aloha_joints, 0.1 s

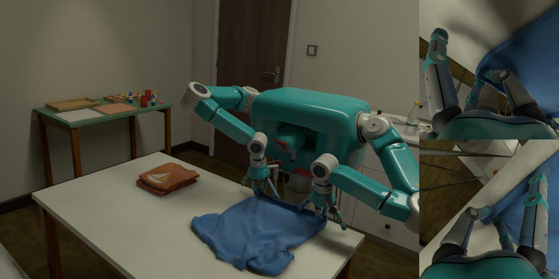R joints 101 29 -104 130 91 -55 114, 218 -65 27, -18 1 -98, 98 2 -18, 0, tips 0 -2 122, 84 0 118, 0 11 125, -80 0 120. L joints 43 51 -54 142 -104 104 93, 229 200 24, -19 0 -98, 98 2 -19, 0, tips 0 -4 119, 79 0 120, 0 -12 126, -80 0 120. Torso joints 378. Base. Camera 1244 585 655, -70 -63 -33, -68 73 3
[0.752, 0.885, -0.948, 2.474, -1.812, 1.816, 1.618, 0.00, 0.000, -0.004, 0.119, 0.079, 0.000, 0.120, 0.000, -0.012, 0.126, -0.080, 0.000, 0.120, 1.771, 0.504, -1.813, 2.260, 1.584, -0.959, 1.995, 0.00, 0.000, -0.002, 0.122, 0.084, 0.000, 0.118, 0.000, 0.011, 0.125, -0.080, 0.000, 0.120, 0.378, 0.000, 0.000, 0.000]

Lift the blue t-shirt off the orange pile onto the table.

[0.752, 0.885, -0.948, 2.473, -1.810, 1.815, 1.617, 0.26, 0.000, 0.025, 0.123, 0.094, 0.000, 0.110, 0.000, -0.024, 0.122, -0.094, 0.000, 0.111, 1.771, 0.504, -1.813, 2.260, 1.584, -0.959, 1.994, 0.25, 0.000, -0.021, 0.122, 0.095, 0.000, 0.110, 0.000, 0.025, 0.122, -0.092, 0.000, 0.113, 0.378, 0.000, 0.000, 0.001]
